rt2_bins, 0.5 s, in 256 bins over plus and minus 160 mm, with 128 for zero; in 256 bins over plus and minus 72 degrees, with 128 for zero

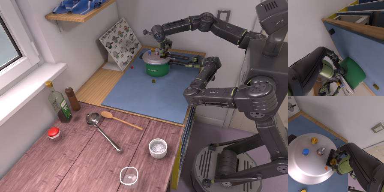R 591 -250 188, 0 0 -100, -17 -98 0, 22, tips 14 26 124, 24 64 125, 7 63 125, -10 43 56, -22 42 51. L 420 -254 114, 95 1 -30, 7 96 27, 23, tips 15 -27 124, 24 -64 125, 7 -67 125, -10 -43 56, -22 -42 51. Base. Camera 230 899 877, 32 -67 -67, -93 -37 -7

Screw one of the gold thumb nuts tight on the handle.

0 129 127 133 128 128 218 177 129 127 128 128 130 128 128 131 128 128 126 134 128 126 133 128 128 128 128 128 128 232 128 128 129 129 128 128 128 128 127 128 128 128 128 128 128 128 128 128
